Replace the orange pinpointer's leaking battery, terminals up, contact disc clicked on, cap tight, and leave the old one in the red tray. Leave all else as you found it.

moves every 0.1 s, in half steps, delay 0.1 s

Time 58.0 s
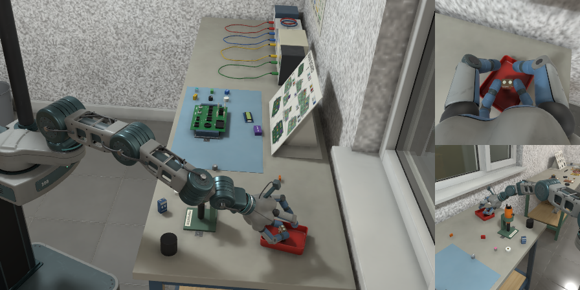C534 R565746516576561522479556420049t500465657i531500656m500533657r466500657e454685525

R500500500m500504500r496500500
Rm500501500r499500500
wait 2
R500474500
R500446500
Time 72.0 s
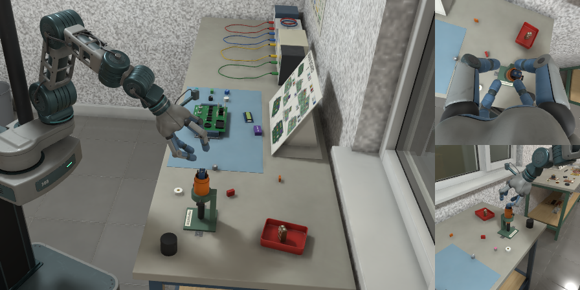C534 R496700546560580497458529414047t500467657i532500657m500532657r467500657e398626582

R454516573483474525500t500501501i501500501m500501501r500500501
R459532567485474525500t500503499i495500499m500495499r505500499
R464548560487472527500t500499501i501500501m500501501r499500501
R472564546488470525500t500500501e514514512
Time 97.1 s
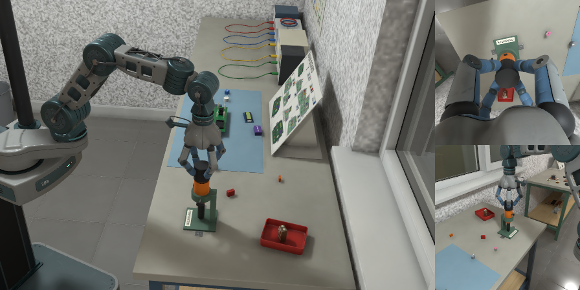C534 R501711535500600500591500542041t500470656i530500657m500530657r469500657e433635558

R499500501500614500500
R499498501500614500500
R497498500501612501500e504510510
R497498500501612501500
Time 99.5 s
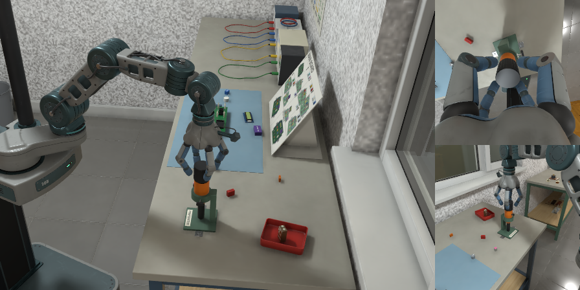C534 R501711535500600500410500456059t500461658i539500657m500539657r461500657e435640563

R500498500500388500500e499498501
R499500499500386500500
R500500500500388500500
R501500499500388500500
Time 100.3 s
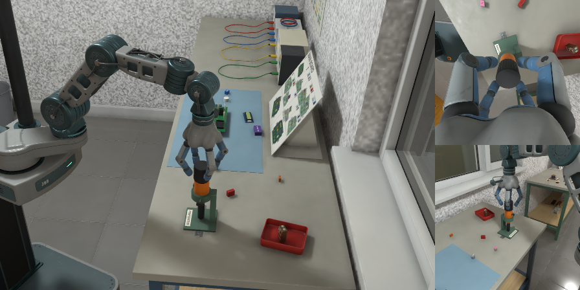C534 R501711535500600500560499420059t500461658i539500657m500539657r461500657e434637561

R499500499500388500500
R499498501500388500500
R500498500500388500500
R501500499500388500500
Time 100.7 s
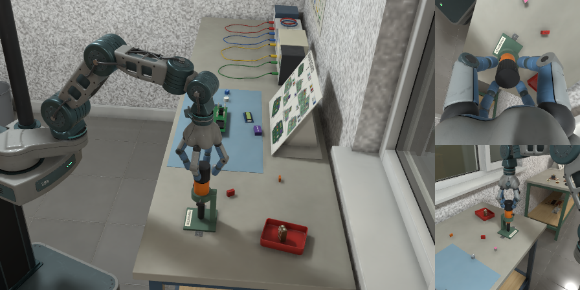C534 R501711535501600500598499480059t500461658i539500657m500539657r461500657e434636560

R500500500500388500500
R499500501499388501500
R500500500500388500500e501500499
R500500500500388500500
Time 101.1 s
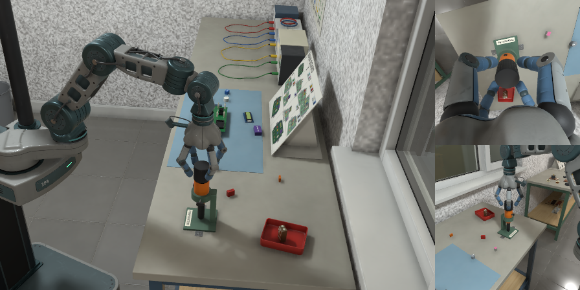C534 R501711535500600500581500559059t500461658i539500657m500539657r461500657e433635558

R500500500500386500500
R500500497500388500500
R499500499500388500500
R499498501500404500500t500506500i489500500m500489500r510500500
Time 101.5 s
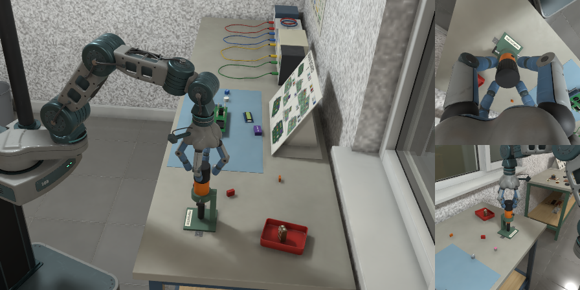C534 R501711535500600501510499599059t500461658i539500657m500539657r461500657e433634556

R500498500500434500500
R500500500500464500500t500506500i495500500m500495500r505500500
R500500500500484500500t500506500r499500500
Rt500505498i492500497m500492497r508500497
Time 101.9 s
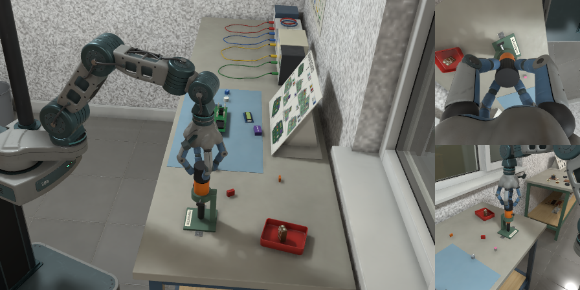C534 R501711535500600501468499595046t500467658i533500658m500532658r467500658e433633555

Rt500514494i477500490m500477490r524500490
Rt500521489i466500482m500465482r535500482
R499500501500526500500t500523489i464500481m500464480r536500480
R500500500500570500500i464500480m500464480r536500480
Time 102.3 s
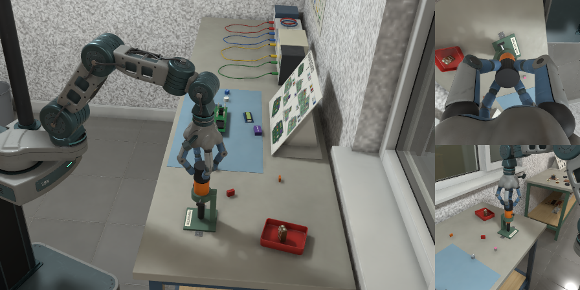C534 R501711535500600501469499595042t500469657i530500657m500530657r470500657e433634555

R500500500500602500500
R500500500500612500500t500522489
R500500500499614501500e503506517
R500500500499614501500
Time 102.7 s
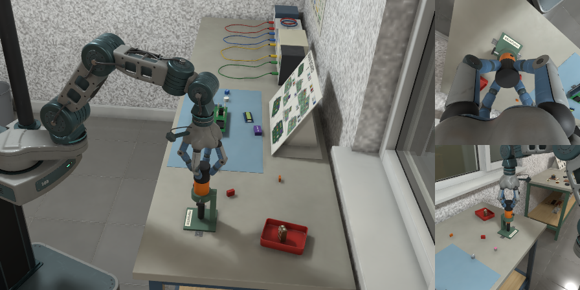C534 R501711535500600501540499592041t500470656i530500657m500530657r470500657e433634556

R499500501500612500500
R499500501500612500500
R499500501500612500500
R499500501499614501500
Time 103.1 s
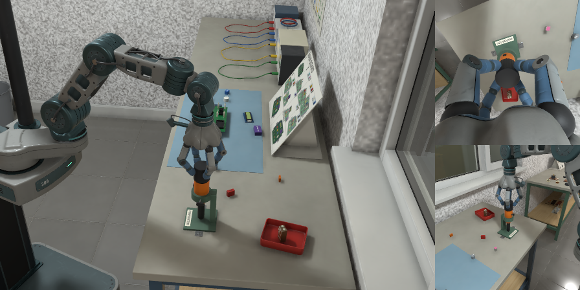C534 R501711535501600500595499532041t500470656i530500657m500530657r470500657e433635558

R499500501501614501500
R499500501501612501500e504512510
R499500501500612500500
R499500501500612500500
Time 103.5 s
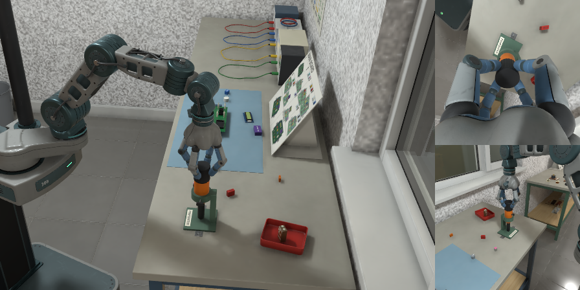C534 R501711535501600500587499451041t500470656i530500657m500530657r470500657e434636560

R499500501501612501500i465501480m500464479r537501479
R499500501501612501500
R499500501500612500500i464501480r536501479
R499500501500614500500t500522490i464501480r536501479
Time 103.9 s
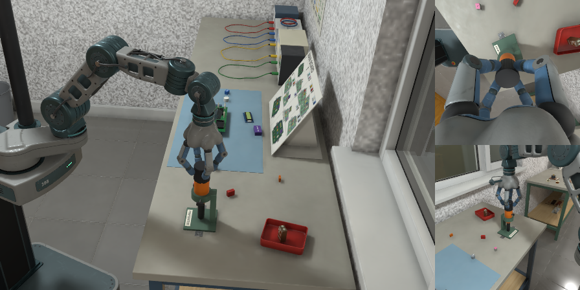C534 R501711535500600499523499403041t500470656i530500657m500530657r470500657e435638562

R499500501501614499500i464501480r536501479
R499500501501612499500i464501480r536501480e503512506
R499500501500612500500i464501480r536501480
R499500501500612500500i464502480r536502479
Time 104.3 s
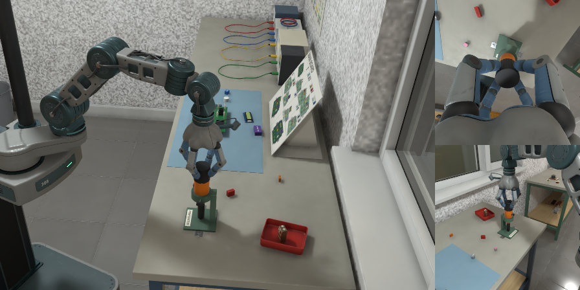C534 R501711535500600499443499418041t500470656i530500657m500530657r470500657e435639563

R499500501501596499500t500511496i481501492m500480492r519501492
R499498501501566499500t500500501i501500500m500501500r500500501
R500500500500538500500t500498500i502500500m500502500r498500500
R500500500t500496500i504500500m500504500r496500500
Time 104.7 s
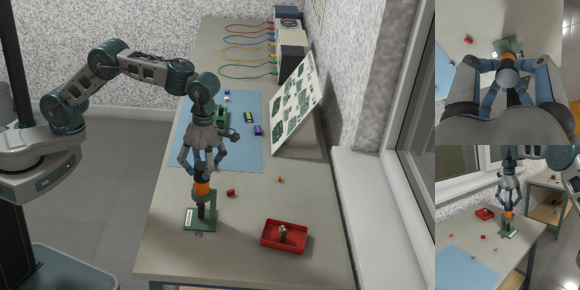C534 R501711535500600500406500465045t500468657i532500657m500531657r468500658e435640563

Rt500494499i506500500m500506500r493500499
Rt500494500i506500500m500507500
Rt500497500i504500500m500505500r496500500
R500500500500476500500m500502500
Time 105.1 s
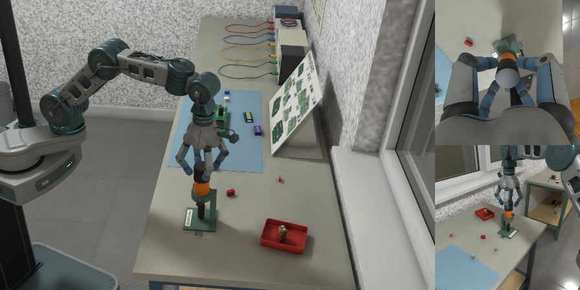C534 R501711535500600500405499469057t500462657i538500657m500538657r462500657e435641563

R500500500500432500500
R500500500500398500500
R500498500500388500500
R500498500500388500500e499498499
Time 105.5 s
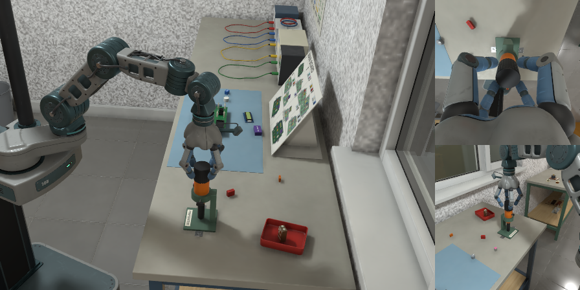C534 R501711535500600499434499424059t500461657i539500657m500539657r461500657e435639563

R499500499500388500500
R500500500500386500500
R500500500500386500500
R501500499500388500500
